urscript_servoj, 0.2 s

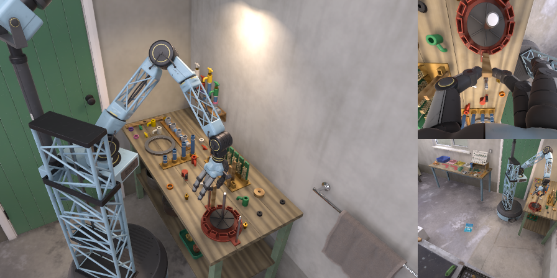R joints 29 40 -54 119 43 46 106, 225 -522 195, -4 3 -100, -81 58 5, 15, tips 0 -22 174, 30 99 175, 0 17 177, -30 95 176. Torso joints 527. Base. Camera -801 -874 1291, 75 29 -59, 39 -92 5
servoj([0.5034, 0.6989, -0.9473, 2.0758, 0.7470, 0.8102, 1.8484])
rq_move(229)
set_thumb([0.000, -0.022, 0.174])
set_index([0.030, 0.099, 0.175])
set_middle([0.000, 0.017, 0.177])
set_ring([-0.030, 0.095, 0.176])
set_torso([0.527])
set_base([0.000, 0.000, 0.0000])

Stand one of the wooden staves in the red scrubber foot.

servoj([0.5113, 0.7003, -0.9382, 2.0818, 0.7586, 0.7964, 1.8369])
rq_move(254)
set_thumb([0.000, 0.004, 0.162])
set_middle([0.000, -0.021, 0.156])
set_base([0.000, 0.000, -0.0002])
